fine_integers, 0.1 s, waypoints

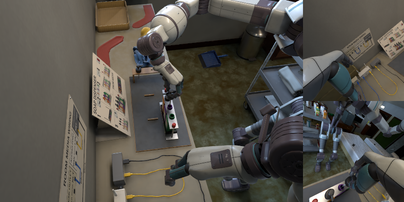R 602 -54 278, -1 0 -100, -75 67 1, 14, tips 22 40 153, 33 73 154, 9 74 154. L 566 414 513, 0 0 -100, -100 0 0, 119, tips 21 13 152, 30 -130 154, 6 -130 154. Base. Camera 685 579 1054, 1 -59 -81, -100 -2 0
60157,-5368,27821,12828,-28631,-94,1374,2154,3967,15295,3329,7325,15403,922,7438,15419,56618,41371,51322,22208,-22202,-4,11900,2136,1350,15194,2994,-12958,15361,582,-13009,15449,0,0,0

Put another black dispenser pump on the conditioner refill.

60056,-5335,25018,12827,-28628,-93,8,2168,4716,15092,3261,7003,15296,904,7031,15242,56579,41416,51264,22211,-22207,2,11900,2136,1349,15194,2994,-12958,15361,582,-13009,15449,-2,12,1
